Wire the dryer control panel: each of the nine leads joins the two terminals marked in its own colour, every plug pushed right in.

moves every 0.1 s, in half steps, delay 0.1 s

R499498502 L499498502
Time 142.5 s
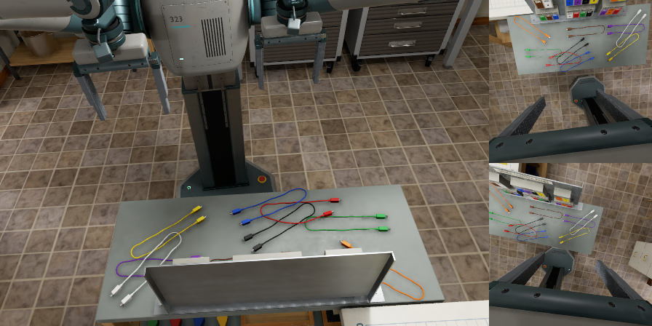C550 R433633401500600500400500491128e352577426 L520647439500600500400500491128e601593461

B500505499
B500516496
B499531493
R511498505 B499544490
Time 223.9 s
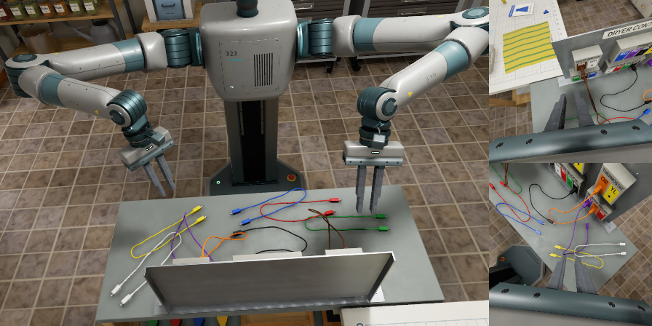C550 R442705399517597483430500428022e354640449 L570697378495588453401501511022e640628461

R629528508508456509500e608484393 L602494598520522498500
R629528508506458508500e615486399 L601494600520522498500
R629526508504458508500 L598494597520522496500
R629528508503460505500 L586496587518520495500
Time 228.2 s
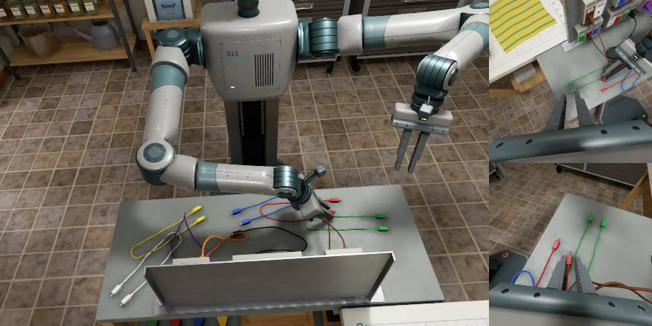C550 R553747403555582514524500403022e432681408 L597696404491595471405500531022e656640489

hold
hold
R497498501
hold
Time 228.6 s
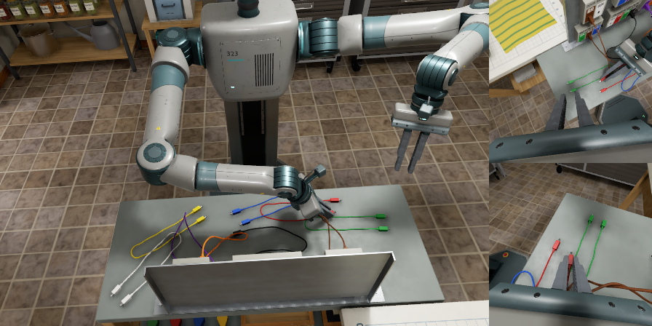C550 R553747404555582514524500403011e432681408 L597696404491595471405500531022e656640489

hold
R497472501
R497446501e499468496
R497418503e500450494
R491410508e489440495
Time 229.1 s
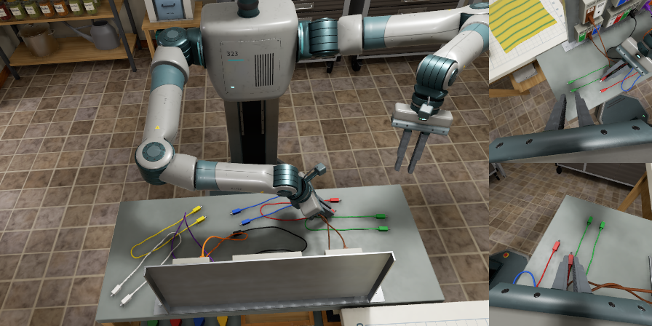C550 R553741403555582514524500403011e432676407 L597696404491595471405500531022e656640489

R471412520501508498500
R446428533501520498500
R423462545501532498500
R415498551501538498500
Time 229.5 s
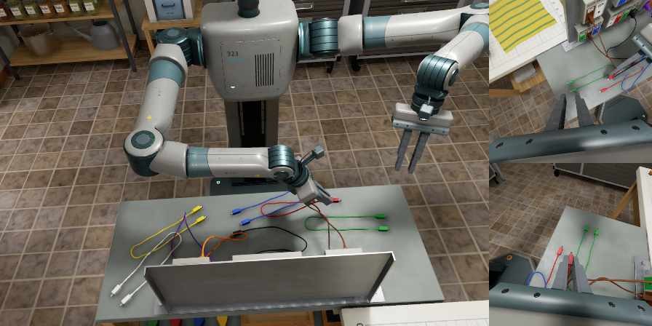C550 R548728407557582509516500401011e422666407 L597696404490595471405500531022e656640489

R418522548501542498500
R428526536501544498500
R443500501503544499500
R454470465503546499500
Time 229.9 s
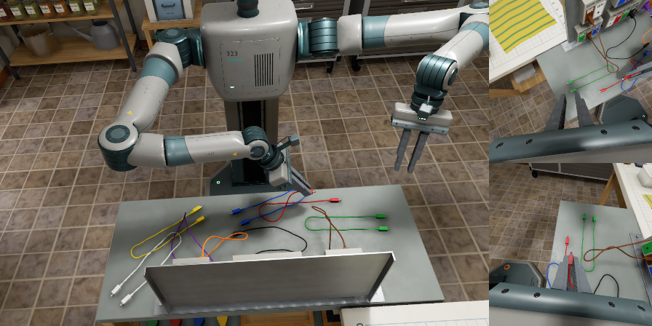C550 R534730414558581494491499400011e410667410 L597696404491595471405500531022e657640489

R459452437500546500500
R459452429498546499500
R459462431498546499500
R457472435499546497500
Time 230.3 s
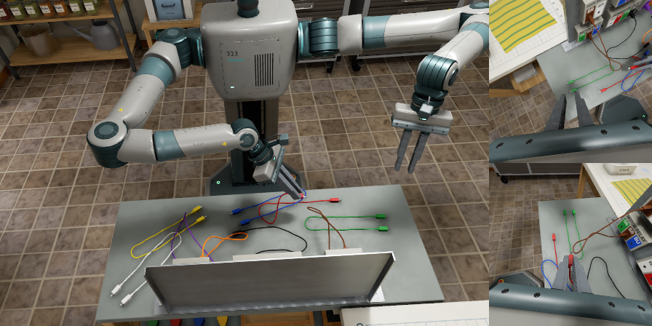C550 R527723403555581478464500407011e405663411 L597696404490595471405500531022e657640489

R461480438499546497500
R463486443499546497500e496496501
R467494446498546499500e505500497
R467500450498546499500e514504496
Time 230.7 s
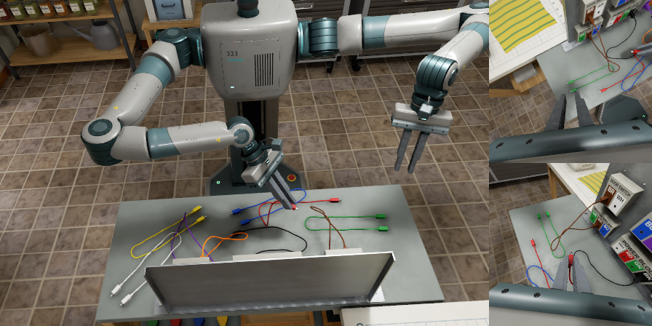C550 R520720392548580464439500421011e404662411 L597696404491595471405500531022e657640489

R469506453498546499500e516510495
R470508455498546499500e519508493
R471510458498546499500
R473512458498546499500
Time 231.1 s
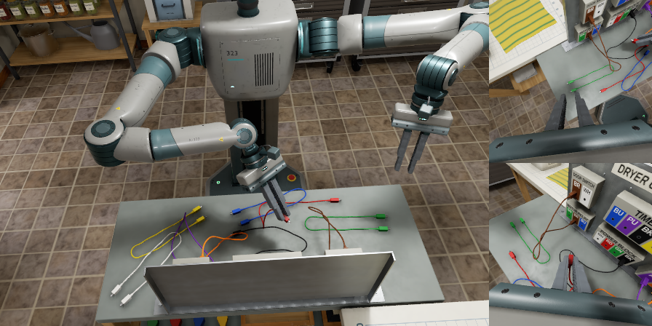C550 R515722384536580451420500441011e407664411 L597696404491595471405500531022e657640489

R473514458498546499500
R474516454498544499500
R474520450498544499500
R475526446498544499500
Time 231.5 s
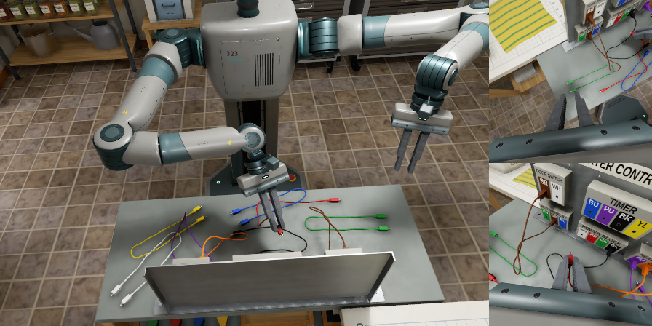C550 R511724377523579444408500462011e411666409 L597696404491595471405500531022e657640489

R475534438498544499500e544524493
R479540431497542501500e544524493
R484540428497532501500e537522495
R490536438498520499500
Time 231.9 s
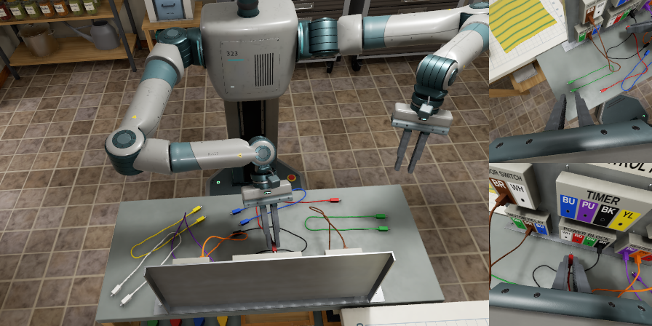C550 R507731364506579439400500490011e419671408 L597696404491595471405500531022e656641489

R493522460498510499500
R496510484
R499500497
hold
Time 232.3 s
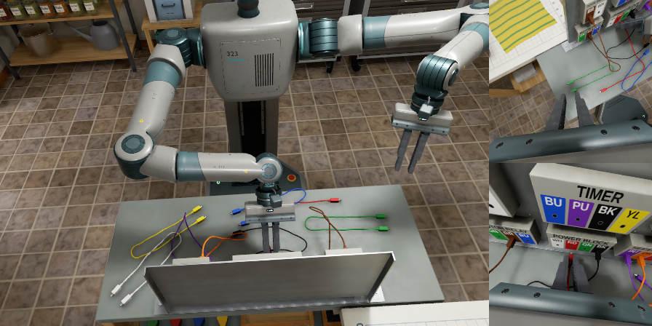C550 R506735357502578438400500497011e421673408 L597696404491595471405500531022e656640489

hold
hold
R499498496
R502498488
R501496484
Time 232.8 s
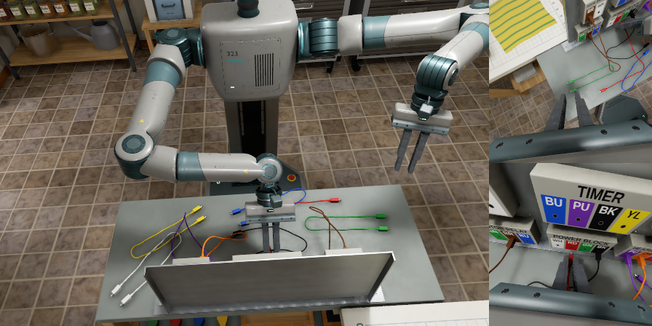C550 R506735356502578438400500497011e421673408 L597696404491595471405500531022e657640489

R501496482
R500496479
R499498477
R498498474
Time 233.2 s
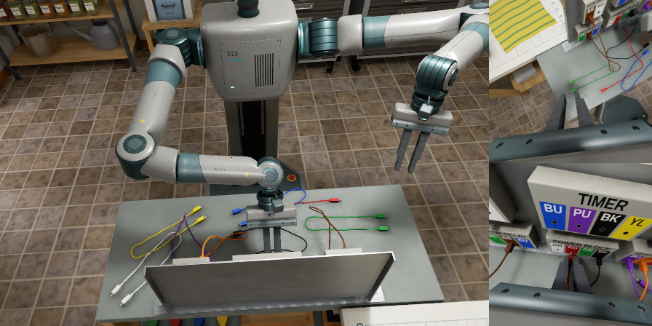C550 R507735353501579439400499497011e422673408 L597696404491595471405500531022e657640489

R499496470
R499496470
R499496477
R498496493492500498500
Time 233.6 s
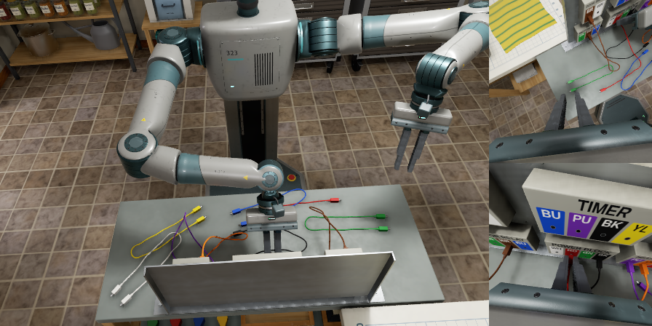C550 R507735351501580440400499497011e423673408 L596695405491595470405500531022e656640489

R497496510e496500501
R498496514e496500501
Re500500500
hold
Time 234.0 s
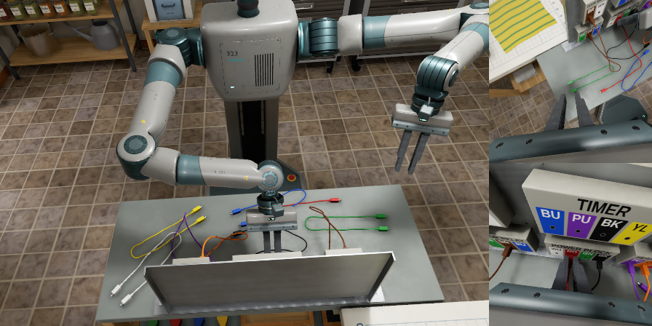C550 R507735351502578438400500497011e422673408 L597696403491595471405500531022e657640489

hold
hold
R498496512503500499511
hold
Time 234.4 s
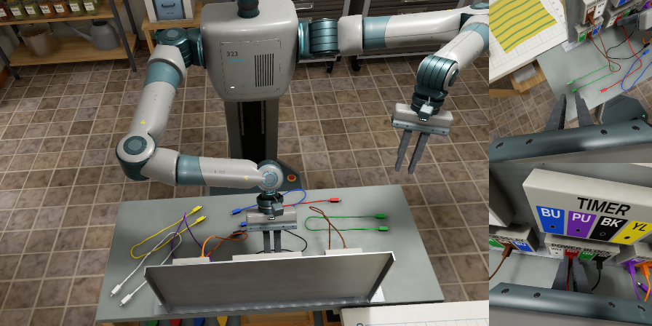C550 R507735351502578437400500497011e422674408 L597696404491595471405500531022e657640489

hold
R497496503500500500500
R497496501 L498500499500498500500
R493482515 L497504497498490499500
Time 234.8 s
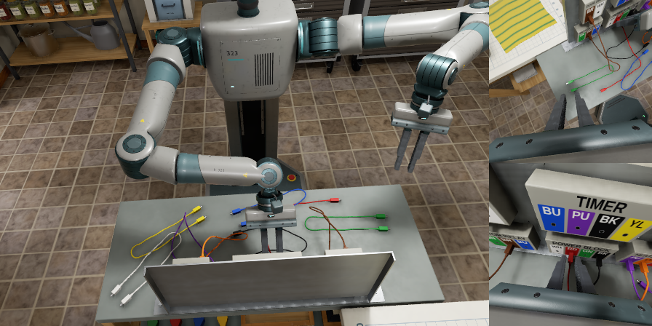C550 R507735353502578438400500497022e422673408 L597696404491595471405500531022e657640489

R486460533502498501500 L495510494496480501500
R463440551504496501500 L492512493496468501500
R437432562506494500500e432450510 L490510491493460502500
R411436565508492500500 L490504486494456500500e489482476
